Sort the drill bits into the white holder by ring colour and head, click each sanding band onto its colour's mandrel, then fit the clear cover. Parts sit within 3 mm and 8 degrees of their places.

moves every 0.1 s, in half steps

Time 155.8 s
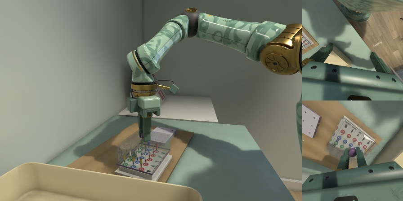C514 R498555370501600500538500408021e539468420 L570504293501600500540500408110e582450222

R502510500
R502510500
R502510500
R500510500
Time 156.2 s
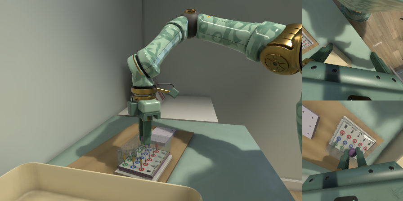C514 R499558370500600500539500408021e538469420 L570504293501600500540500408110e582450222

R500508500
R500508500
R502506500
hold
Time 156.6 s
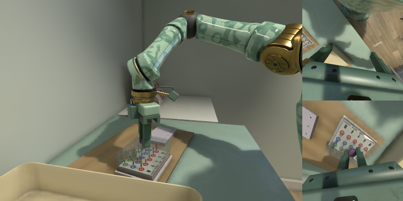C514 R498560370500600500539500408021e537469420 L570504293501600500540500408110e582450222

hold
R500502500500500500529
hold
hold
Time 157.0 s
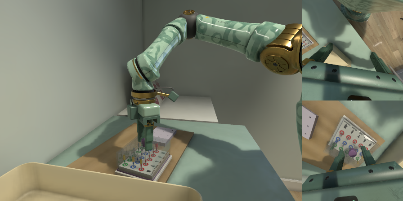C514 R498561370501600500539500408050e537470419 L570504293501600500540500408110e582450222

hold
R502492502
R502474502
R504450499
R510428497e524480515
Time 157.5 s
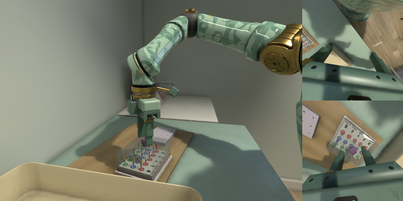C514 R499555370500600500538500408050e539468421 L570504293501600500540500408110e582450222

R521416495
R536416495
R548426493
R545444491
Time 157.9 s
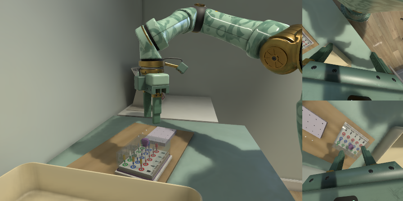C514 R505539369500600500539500408050e546463425 L570504293501600500540500408110e582450222

R536464495
R520484497
R508494499
hold
